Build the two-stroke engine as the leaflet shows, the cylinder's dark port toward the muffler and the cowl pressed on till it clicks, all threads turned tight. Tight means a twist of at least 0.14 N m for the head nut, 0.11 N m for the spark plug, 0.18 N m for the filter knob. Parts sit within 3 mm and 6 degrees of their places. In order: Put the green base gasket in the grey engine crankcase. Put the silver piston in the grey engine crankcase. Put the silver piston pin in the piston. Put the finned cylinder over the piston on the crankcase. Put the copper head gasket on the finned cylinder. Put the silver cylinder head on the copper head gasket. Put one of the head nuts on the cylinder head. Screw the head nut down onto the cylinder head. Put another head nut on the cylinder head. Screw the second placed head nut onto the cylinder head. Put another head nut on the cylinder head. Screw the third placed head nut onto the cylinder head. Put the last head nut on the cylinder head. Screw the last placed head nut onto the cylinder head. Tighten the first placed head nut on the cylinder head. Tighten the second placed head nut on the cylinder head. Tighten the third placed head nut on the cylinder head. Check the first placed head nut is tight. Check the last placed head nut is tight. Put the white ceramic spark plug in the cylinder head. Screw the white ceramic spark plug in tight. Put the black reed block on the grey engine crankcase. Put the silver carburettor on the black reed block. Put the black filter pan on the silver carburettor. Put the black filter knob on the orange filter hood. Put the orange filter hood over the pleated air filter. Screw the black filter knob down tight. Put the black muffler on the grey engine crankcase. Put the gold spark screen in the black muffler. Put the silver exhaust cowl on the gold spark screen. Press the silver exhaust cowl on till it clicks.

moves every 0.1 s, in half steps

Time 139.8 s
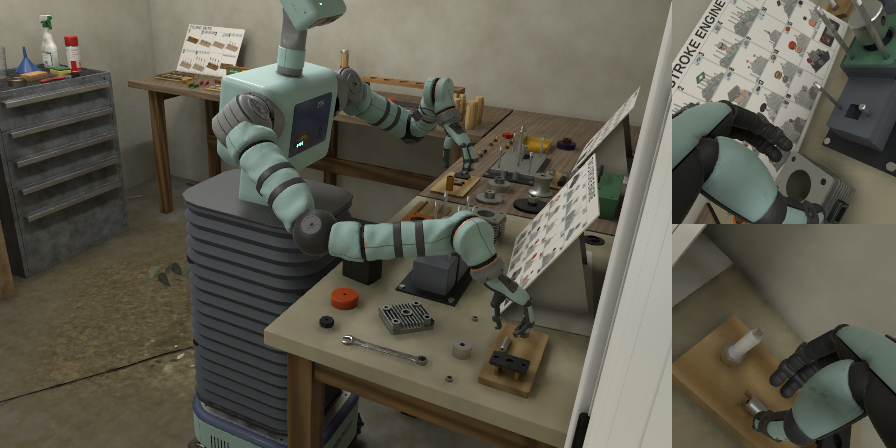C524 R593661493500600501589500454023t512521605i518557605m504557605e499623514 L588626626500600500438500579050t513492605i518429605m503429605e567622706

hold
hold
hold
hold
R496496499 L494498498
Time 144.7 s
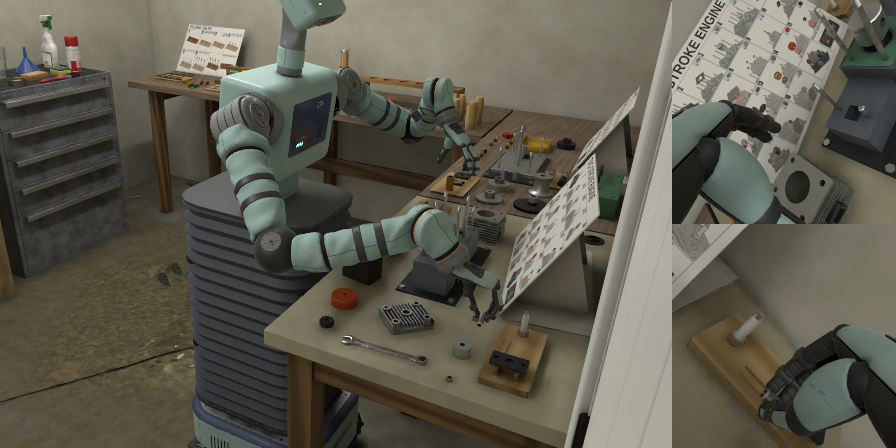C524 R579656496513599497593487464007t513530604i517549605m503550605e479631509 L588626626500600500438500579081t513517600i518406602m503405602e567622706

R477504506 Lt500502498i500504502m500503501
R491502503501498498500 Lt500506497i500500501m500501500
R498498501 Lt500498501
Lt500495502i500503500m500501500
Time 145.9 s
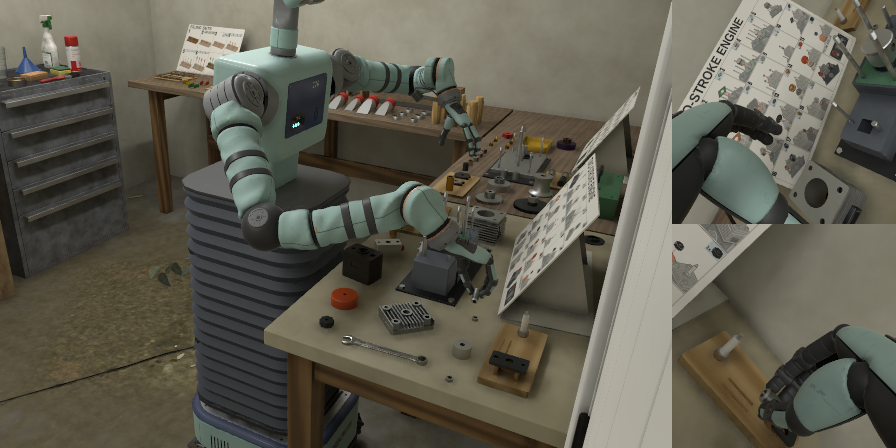C524 R576642496515599497593484467007t513530604i517549605m503550605e475618509 L587612626500600500438500579081t513513601i518408602m503407603e568585716

R500462500e500456508 L500462500t500501500e494434506
R498464501e501458509 L500462500e494434505
R498472501e501462511 L498470501e495440503
Re501476509 L498486501e497458503
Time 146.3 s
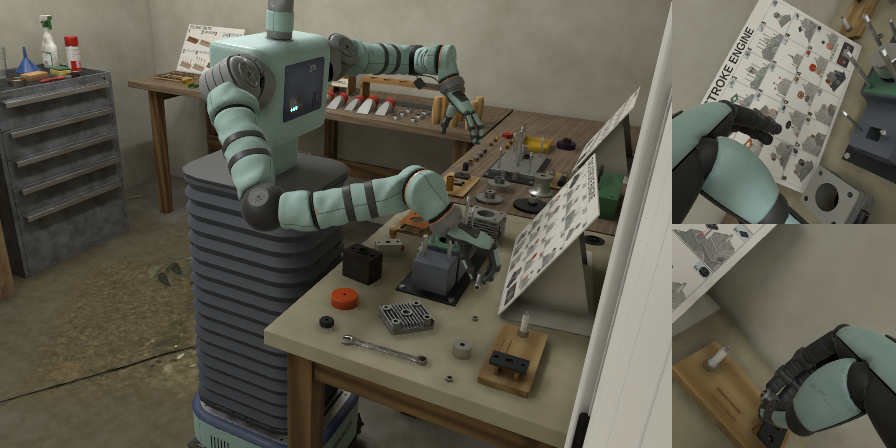C524 R576635496515599497593485467007t513530604i517549605m503550605e475608511 L588604626500600500438500579081t513514601i518407602m503407603e567570718

Le499482498
hold
hold
hold
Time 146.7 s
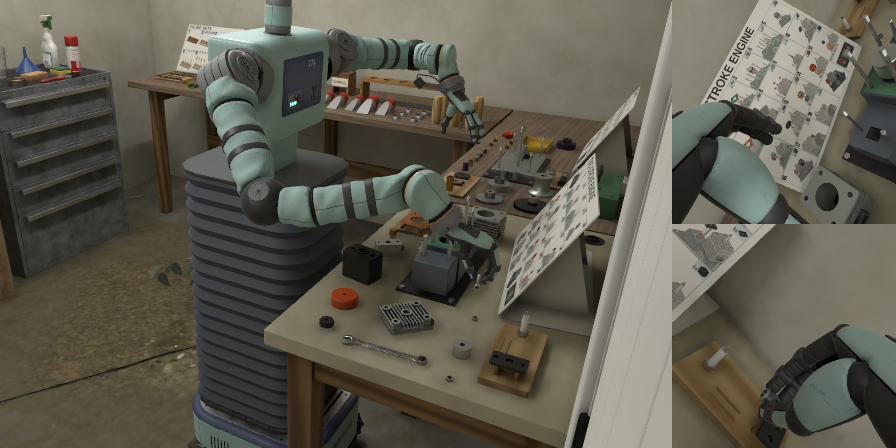C524 R576635496515599497593485467007t513530604i517549605m503550605e475607511 L588605626500600500438500579081t513514601i518407602m503407603e567568718

R494480519500492500500
R491466537500482500500
R488470553498474501500
R486478565498468501500t501513495m501494497
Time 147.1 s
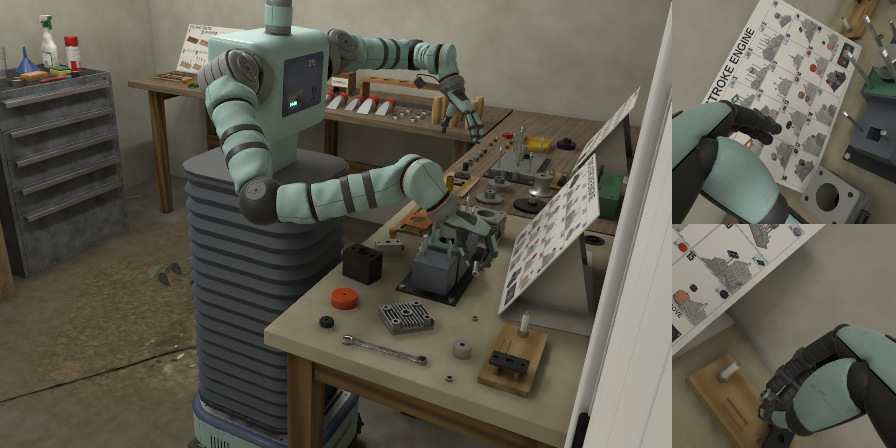C524 R575631503515599498596485478007t513530604i517549605m503550605e474606510 L588604626500600500438500579081t513514601i518407602m503407603e567568718

R487482569499464502500
R487484571501464502500
R485482571501464502500
R485482571499464502500 L498496499
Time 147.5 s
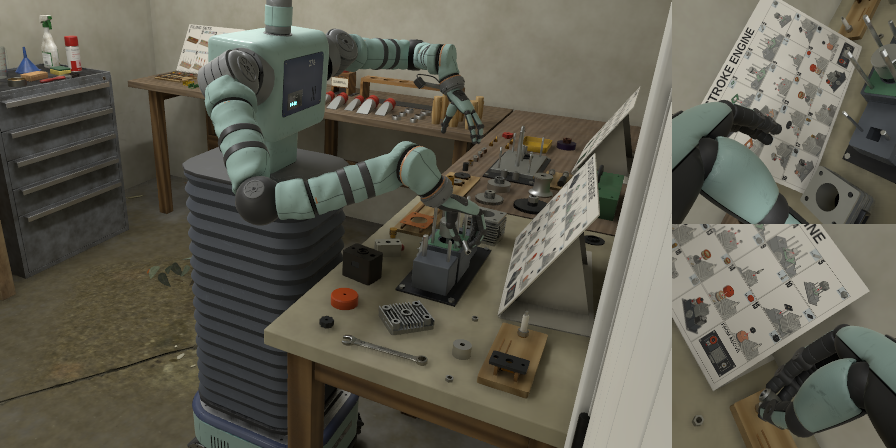C524 R572628519514599501599486505007t513530604i517549605m504549605e473605509 L588604626500600500438500579081t513514601i518407602m503407603e567568718

R487482571499464502500
R487482571501464502500
R487482571501462502500
R487482571499462502500
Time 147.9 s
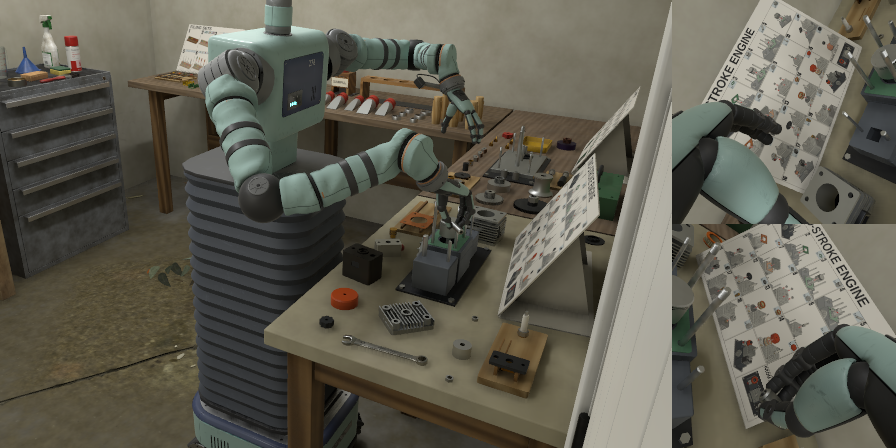C524 R570625535512599504594488532007t513530604i517549605m504549605e475604509 L588604625500600500438500579081t513514601i518407602m503407603e567568718

R487482571500464500500
R487482571501464502500e526500510
R487482571501464502500
R489482572499464502500
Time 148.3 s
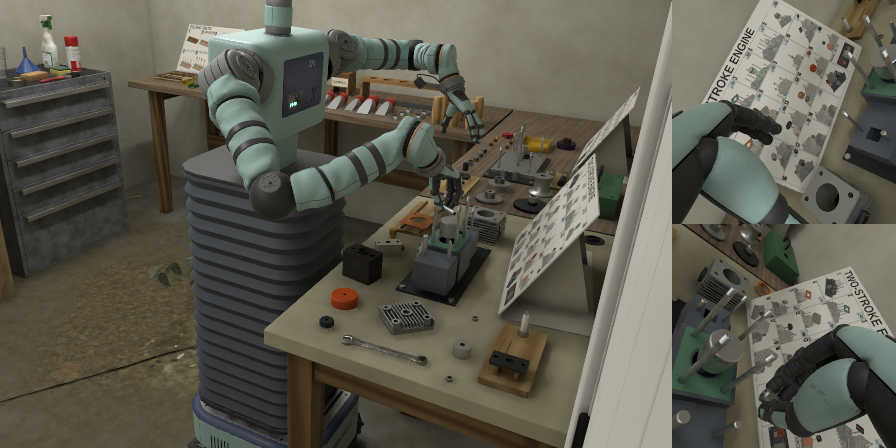C524 R567621551509599506582489557007t513530604i517549605m504549605e480603511 L588604625500600500438500579081t513514601i518407602m503407603e567568718

R487484571499464502500
R486488573499464502500
R487492571500464500500
R485500569500464500500
